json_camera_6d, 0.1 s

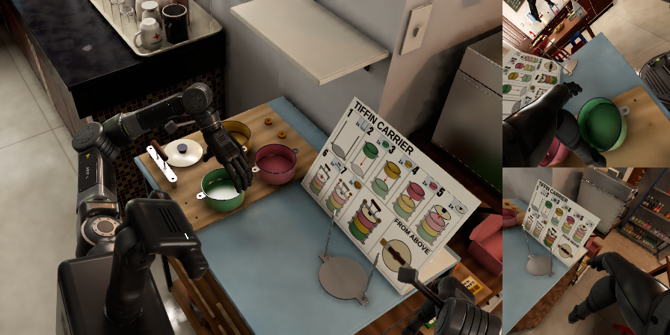R 313 258 907, -22 51 83, 66 -54 52, 96, tips 15 -12 123, 21 106 124, 4 106 125, -13 107 122, -28 104 102. L -77 21 1343, 0 69 73, -67 -54 51, 96, tips 15 27 114, 21 -121 114, 4 -122 116, -13 -122 112, -28 -116 94. Base. Camera 1088, 1 -69 -73
{"right": {"position": [0.313, 0.258, 0.907], "rotation": [-0.714, -0.665, 0.219, 0.663, -0.541, 0.517], "gripper": 0.096, "thumb": [0.015, -0.012, 0.123], "index": [0.021, 0.106, 0.124], "middle": [0.004, 0.106, 0.125], "ring": [-0.013, 0.107, 0.122], "little": [-0.028, 0.104, 0.102]}, "left": {"position": [-0.077, 0.021, 1.343], "rotation": [-0.738, 0.490, -0.464, -0.675, -0.536, 0.508], "gripper": 0.096, "thumb": [0.015, 0.027, 0.114], "index": [0.021, -0.121, 0.114], "middle": [0.004, -0.122, 0.116], "ring": [-0.013, -0.122, 0.112], "little": [-0.028, -0.116, 0.094]}, "base": [0.000, 0.000, 0.000]}

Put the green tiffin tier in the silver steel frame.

{"right": {"position": [0.313, 0.258, 0.906], "rotation": [-0.714, -0.665, 0.219, 0.663, -0.542, 0.517], "gripper": 0.096, "thumb": [0.015, -0.012, 0.123], "index": [0.021, 0.106, 0.124], "middle": [0.004, 0.106, 0.125], "ring": [-0.013, 0.107, 0.122], "little": [-0.028, 0.104, 0.102]}, "left": {"position": [-0.080, 0.024, 1.347], "rotation": [-0.748, 0.475, -0.463, -0.663, -0.547, 0.511], "gripper": 0.096, "thumb": [0.015, 0.027, 0.114], "index": [0.021, -0.120, 0.114], "middle": [0.004, -0.122, 0.116], "ring": [-0.013, -0.122, 0.112], "little": [-0.028, -0.118, 0.091]}, "base": [0.000, 0.000, 0.000]}
